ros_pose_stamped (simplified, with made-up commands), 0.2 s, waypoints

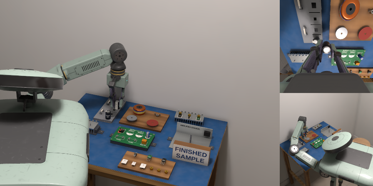R 636 -315 105, 0 0 -100, -39 -92 0, 23. Base. Camera -1176 -224 1157, 87 -9 -48, -8 -100 4
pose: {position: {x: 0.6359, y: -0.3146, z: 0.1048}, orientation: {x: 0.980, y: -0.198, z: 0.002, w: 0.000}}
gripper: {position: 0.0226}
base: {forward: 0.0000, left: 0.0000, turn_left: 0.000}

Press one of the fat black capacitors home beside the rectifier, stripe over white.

pose: {position: {x: 0.5819, y: -0.3385, z: 0.0961}, orientation: {x: 0.980, y: -0.199, z: -0.001, w: 0.001}}
gripper: {position: 0.0004}
base: {forward: -0.0001, left: 0.0000, turn_left: 0.000}
